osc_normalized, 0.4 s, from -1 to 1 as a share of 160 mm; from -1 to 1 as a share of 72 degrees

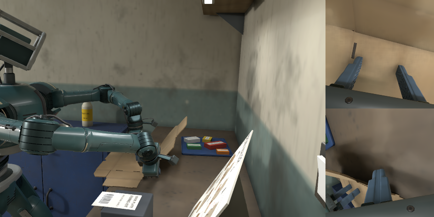R 595 -90 939, 18 69 -70, -4 -71 -71, 0. L 509 139 916, 15 -1 -99, -6 -100 0, 62. Base. Camera 617 -1068 1352, -1 98 -18, 100 1 3

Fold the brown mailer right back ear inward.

[-0.040, 0.010, -0.033, 0.001, -0.003, -0.013, 1.00, 0.000, 0.000, 0.000, 0.000, 0.000, 0.000, -0.13, 0.000, 0.000, 0.000]
